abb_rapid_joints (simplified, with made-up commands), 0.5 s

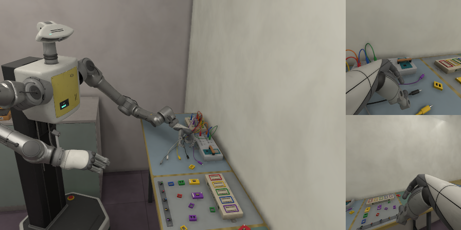R joints 26 115 -50 113 -118 -15 -99, 537 -419 281, 43 60 -67, 90 -22 38, 8, tips 17 33 122, 19 68 124, 7 46 80, -11 44 71. L joints 28 32 -32 96 19 -54 82, 739 189 45, 25 -55 -79, -91 -41 0, 9, tips 17 -33 122, 18 -69 124, 6 -47 79, -11 -43 71. Torso joints 747. Base. Camera 967 -1196 901, -21 88 -42, 97 25 5
T_ROB_R: MoveAbsJ [26.2,114.6,-50.4,113.0,-118.3,-15.0,-98.6], v10, fine, tool0;
T_ROB_R: g_MoveTo 8.3;
T_ROB_R: Set_thumb [16.8,32.9,122.0];
T_ROB_R: Set_index [18.5,68.3,123.9];
T_ROB_R: Set_middle [7.1,46.5,79.5];
T_ROB_R: Set_ring [-11.1,43.8,70.9];
T_ROB_L: MoveAbsJ [27.6,32.0,-32.1,95.5,19.2,-54.3,81.6], v10, fine, tool0;
T_ROB_L: g_MoveTo 8.5;
T_ROB_L: Set_thumb [16.8,-33.1,122.3];
T_ROB_L: Set_index [18.0,-69.0,123.7];
T_ROB_L: Set_middle [6.4,-46.5,79.5];
T_ROB_L: Set_ring [-10.8,-43.2,71.4];
Set_torso [747.2];
Set_base [0.0,0.0,0.0];

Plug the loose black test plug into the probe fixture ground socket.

T_ROB_R: g_MoveTo 8.0;
T_ROB_R: Set_thumb [17.2,33.1,122.8];
T_ROB_R: Set_middle [7.1,46.5,79.7];
T_ROB_R: Set_ring [-11.1,43.9,70.7];
T_ROB_L: MoveAbsJ [27.2,30.3,-32.1,93.6,17.7,-52.6,81.8], v30, fine, tool0;
T_ROB_L: g_MoveTo 9.1;
T_ROB_L: Set_thumb [16.3,-33.0,122.3];
T_ROB_L: Set_index [17.8,-68.2,124.1];
T_ROB_L: Set_middle [6.2,-46.6,79.7];
T_ROB_L: Set_ring [-10.8,-43.5,70.7];
